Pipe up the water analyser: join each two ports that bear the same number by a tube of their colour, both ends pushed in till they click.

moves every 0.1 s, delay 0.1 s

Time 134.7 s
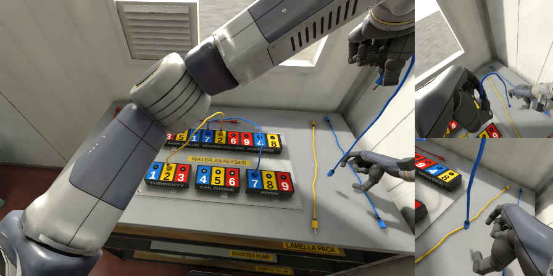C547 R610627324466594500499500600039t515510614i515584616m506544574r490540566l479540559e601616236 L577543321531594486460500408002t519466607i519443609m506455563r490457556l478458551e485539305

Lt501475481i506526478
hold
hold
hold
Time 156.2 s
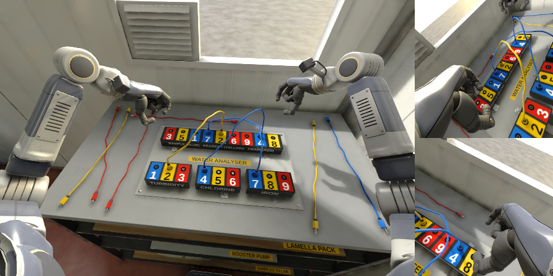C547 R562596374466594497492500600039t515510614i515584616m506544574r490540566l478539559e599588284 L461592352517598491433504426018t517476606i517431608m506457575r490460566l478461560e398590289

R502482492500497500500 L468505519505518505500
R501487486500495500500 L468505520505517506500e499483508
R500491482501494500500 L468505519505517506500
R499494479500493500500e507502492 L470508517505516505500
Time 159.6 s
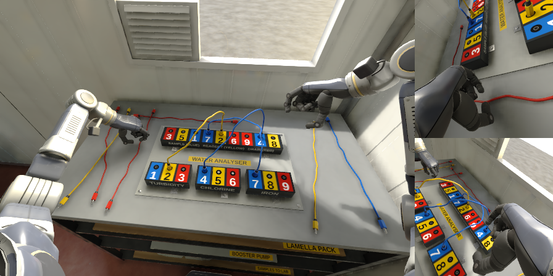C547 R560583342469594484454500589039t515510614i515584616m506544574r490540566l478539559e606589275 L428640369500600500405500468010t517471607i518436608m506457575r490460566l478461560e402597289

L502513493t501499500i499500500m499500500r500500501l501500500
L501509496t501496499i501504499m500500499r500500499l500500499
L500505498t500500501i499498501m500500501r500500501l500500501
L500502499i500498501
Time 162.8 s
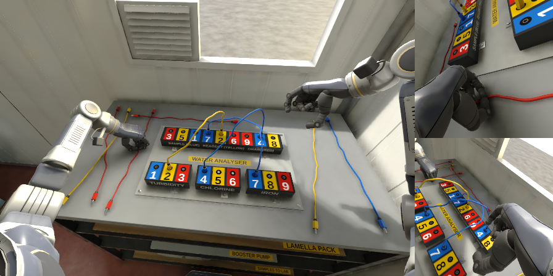C547 R560583342469594484454500589039t515510614i515584616m506544574r490540566l478539559e606589276 L429647366500600499405500468000t518462607i519448608m506456567r491460560l479461554e402601286

L499483499501499499500m500500497r499499498
L500477499500497499500m500499498l500499499
L500471499500496498500m500499498r499499499l500499499
L500465499500496497500m500499499
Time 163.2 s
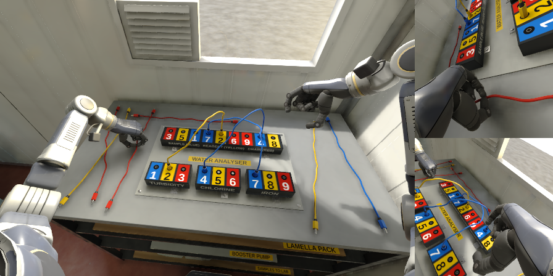C547 R560583342469594484454500589039t515510614i515584616m506544574r490540566l478539559e606589275 L429640366501600500406501466000t518462607i519448608m507456564r490460557l479460552e401599285

L500459499499495497500r500498499l500499499
L500456499499493497500e491484503
L499454499499492496500
L499454499499492496500r500499499
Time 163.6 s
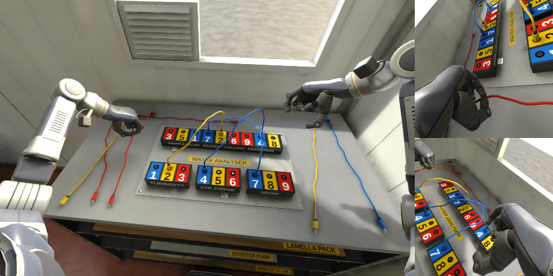C547 R560583342469594484454500589039t515510614i515584616m506544574r490540566l478539559e606589275 L429623366505600499409505459000t518462607i519448608m507455563r490458556l478458551e398595286

L500453499499492496500
L500452499499492495500
R497500499 L500451499500491495500e493480505
R490499500 L500451499500491495500e493478504
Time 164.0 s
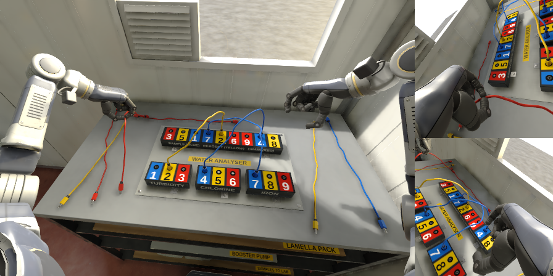C547 R560583342469594484454500589039t515510614i515584616m506544574r490540566l478539559e606589275 L429602366512599499415510448000t518462607i519448608m507455563r490457556l478458551e395588288

R480499500 L499450498499491495500
R469499501e493498510 L500449498499490495500
R459500502e490497514 L500448499499489495500
R450499503e484495520 L500447499499489494500
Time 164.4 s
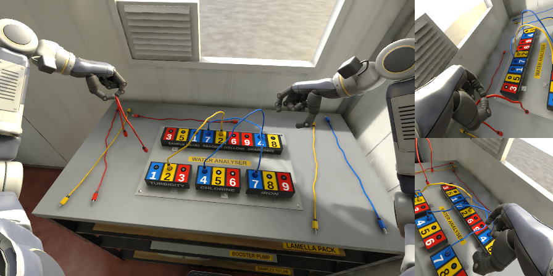C547 R552583343469594484454500589039t515510614i515584616m506544574r490540566l478539559e604589278 L429580366519598500425515436000t518462607i519448608m507455563r490457556l478458551e392579289

R445498503e480495522 L500449497499489494500
R445498503e478494523 L500453495499489494500
R446499503e476493523 L500457492499488494500
R446499503e473492523 L500461489499487493500
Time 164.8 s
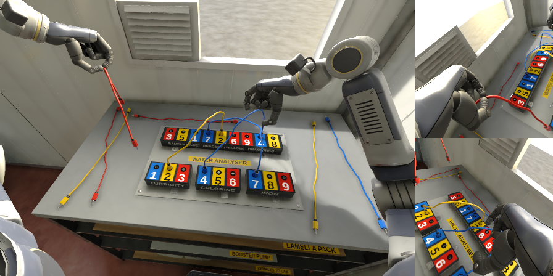C547 R532583344470594483454501589039t515510614i515584616m506544574r490540566l478539559e596587287 L429560366527596502437519425000t518462607i519448608m507455563r490457556l478458551e391567291

R445499503e471491522 L500466486499486493500
R445499503e469490521 L499471483499485493500
R446498503e467489520 L499477480499485492500
R446499503e465489518 L499482478499485492500
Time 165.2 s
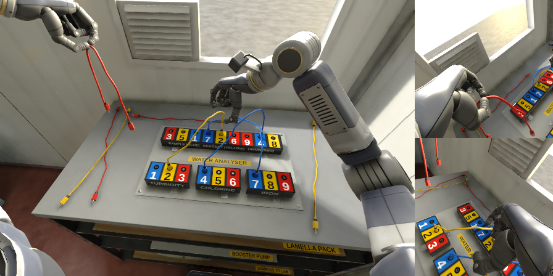C547 R504583346470594483454501589039t515510614i515584616m506544574r490540566l478539559e584582297 L429543360537593508459524412000t518462607i519448608m507455563r490457556l478458551e388562287

R446499503e463488516 L499487478499485492500
R446498503 L500490480499486493500
R450499503 L500493482499489494500
R457499503 L500495485499491495500
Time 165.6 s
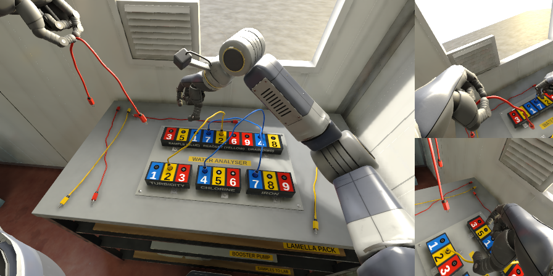C547 R480582348470594483454501589039t515510614i515584616m506544574r490540566l478539559e568577304 L429537352544588516483526405000t518462607i519448608m507455563r490457556l478458551e384564281

R467499502 L501497488499493496500
R479499500 L501498492499495498500
R489500500 L501499495499497499500
hold
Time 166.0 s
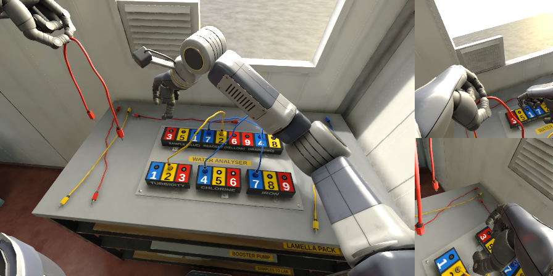C547 R465582349470594483454501589039t515510614i515584616m506544574r490540566l478539559e555573307 L429535347548585520494526404000t518462607i519448608m507455563r490457556l478458551e382565277

hold
R501499498
hold
hold
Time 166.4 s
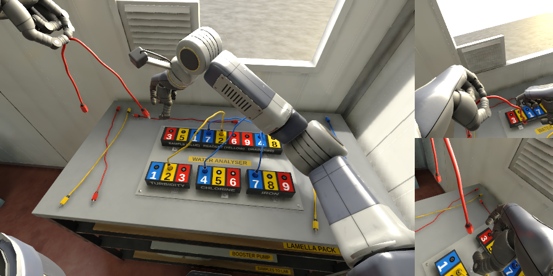C547 R463582350469594484454500589039t515510614i515584616m506544574r490540566l478539559e554573307 L429535347548585521496525403000t517462607i519448608m507455563r490457556l478458551e382565277

L502499498
R502499498
L502500498
R502499499
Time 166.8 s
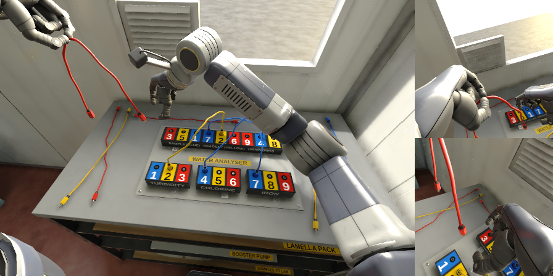C547 R463582349470594484454500589039t515510614i515584616m506544574r490540566l478539559e554573307 L429535347548585520496525403000t518462607i519448608m507455563r490457556l478458551e382565277

L501499498
hold
hold
hold
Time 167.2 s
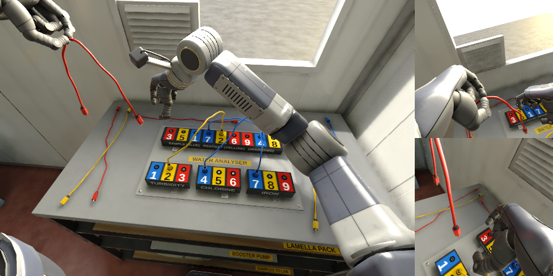C547 R463582349469594484454500589039t515510614i515584616m506544574r490540566l478539559e554573307 L429535347548585520496525403000t518462607i519448608m507455563r490457556l478458551e382565277

hold
hold
hold
hold
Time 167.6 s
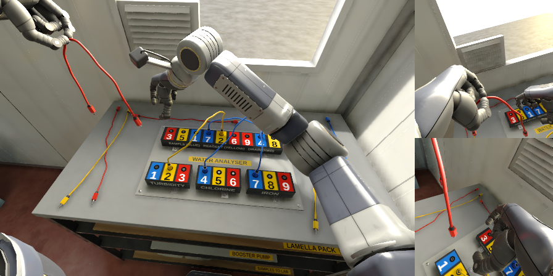C547 R463582349469594484454500589039t515510614i515584616m506544574r490540566l478539559e554573307 L429535347548585520496525403000t518462607i519448608m507455563r490457556l478458551e382565277

hold
hold
hold
hold
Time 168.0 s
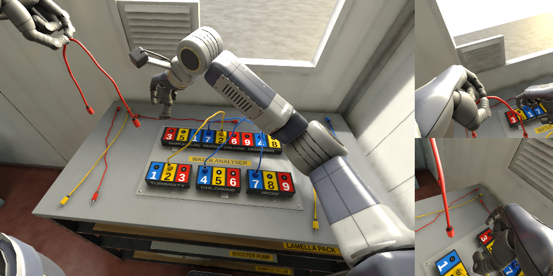C547 R463582349469594484454500589039t515510614i515584616m506544574r490540566l478539559e554573307 L429535347548585520496525403000t518462607i519448608m507455563r490457556l478458551e382565277

hold
hold
hold
hold
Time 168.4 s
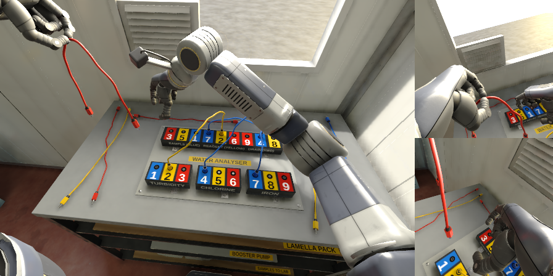C547 R463582349470594484454500589039t515510614i515584616m506544574r490540566l478539559e554573307 L429535347548585520496525403000t518462607i519448608m507455563r490457556l478458551e382565277

hold
hold
R501499498t500501500i500499499
R499500497500497499500t501509492i501491492
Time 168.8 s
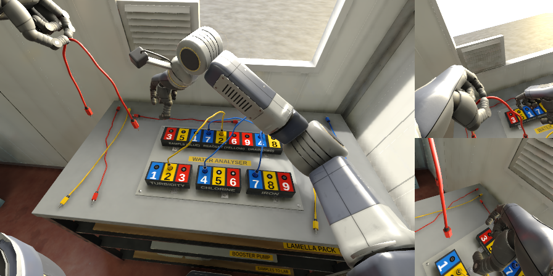C547 R463582349469594484454500589039t515510614i515584616m506544574r490540566l478539559e554573307 L429535347548585520496525403000t518462607i519448608m507455563r490457556l478458551e382565277

R496501496499494499500t500503499i500498500
R492501495498490498500t500504499i500497500m500500498r500500498l501500499
R488502493497486497500t501501496i501498496m499500500r500500499l501500500e486491501
R484504490497482496500t501502495i502493494m500500501r500500501
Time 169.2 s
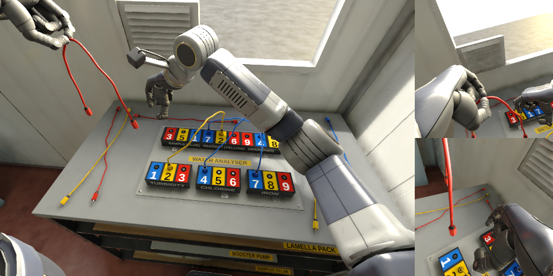C547 R461583348473594480446503584032t515515612i515580614m506544574r490540566l478539559e552573307 L429535347548585520496525403000t518462607i519448608m507455563r490457556l478458551e382565277

R483505489497481496500i501499495m500500501r500500501
R484504489497484497500t500503498i500497499
R488503489498489498500t500501499
R492502491499494499500t500503499i500495499m500500498r500500498l500500499
